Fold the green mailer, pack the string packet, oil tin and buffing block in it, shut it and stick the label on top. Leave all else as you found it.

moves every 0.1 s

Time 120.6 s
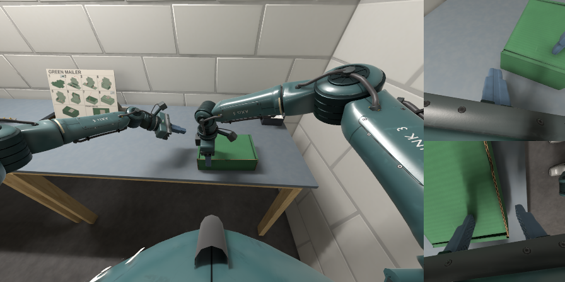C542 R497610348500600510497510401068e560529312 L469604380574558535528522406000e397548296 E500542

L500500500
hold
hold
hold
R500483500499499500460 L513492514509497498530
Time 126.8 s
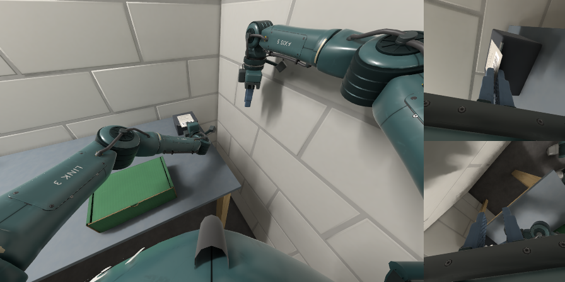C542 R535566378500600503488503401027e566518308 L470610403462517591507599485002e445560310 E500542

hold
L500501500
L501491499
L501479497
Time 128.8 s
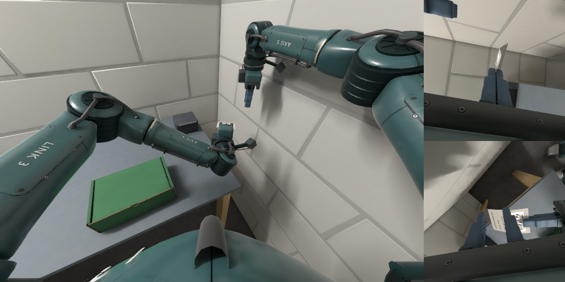C542 R535566378500600503488503401027e567518308 L516587366513517598498598483000e442540312 E500542

hold
hold
B499501503
B496503513
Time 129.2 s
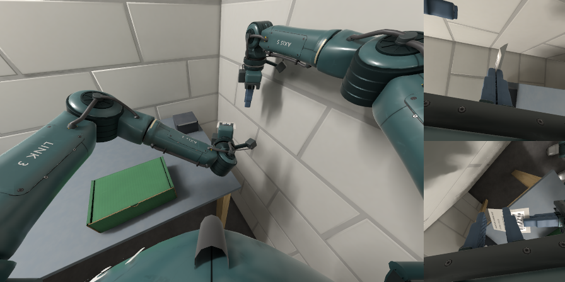C542 R535566378500600503488503401027e566518308 L516586366513517598498598483000e442540312 E500542

B490507526
B484511539
B479515551
B476518561
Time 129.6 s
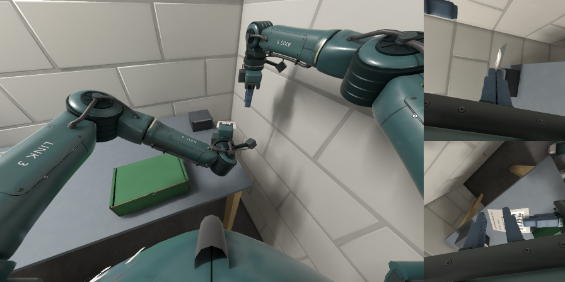C542 R535566378500600503488503401027e566518308 L516586366513517598498598483000e442540312 E500542

B473519569
B471520574
B469521576
B470521575
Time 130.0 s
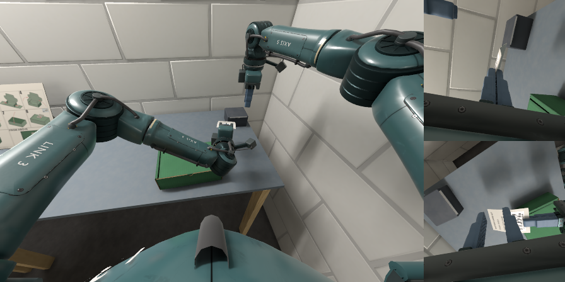C542 R535566378500600503488503401027e566518308 L516587366513517598498598483000e442540312 E500542

B471520572
L501500500 B473518566
B477516558
B481513549
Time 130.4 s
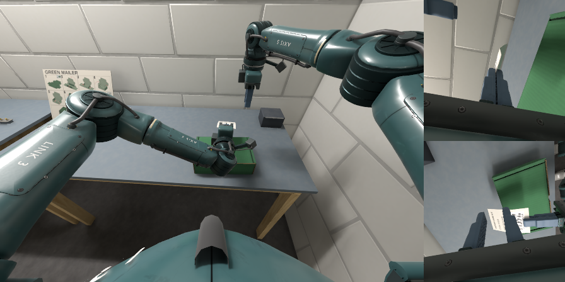C542 R535566378501600503488503401027e567518309 L516586366513517598498599483000e443540312 E500542

B486510537
B491507523
B496503509
hold
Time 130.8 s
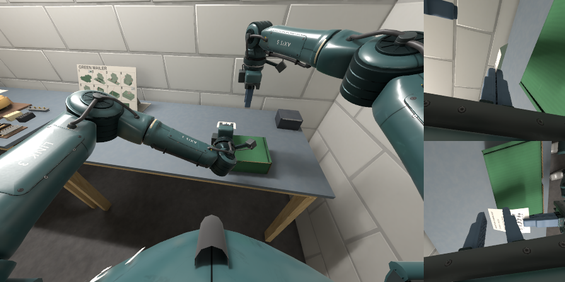C542 R535566378501600503488503401027e567518309 L516586366513517598498599483000e443540312 E500542

hold
hold
hold
R500513499 L512502491
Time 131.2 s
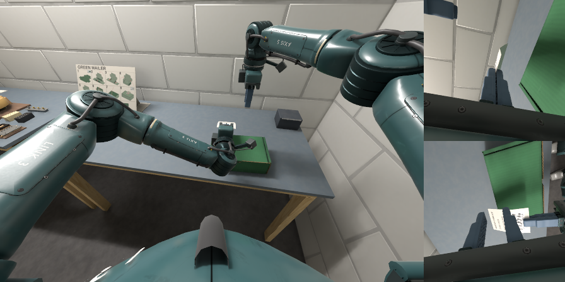C542 R535566378500600503488503401027e567518308 L516586366513517598498598483000e442540312 E500542

R500527499 L526505481
R501537499500499500500 L535510475500499500500
R500538498 L534513475e539516495
R500533498500499500500 L524518482500499500500
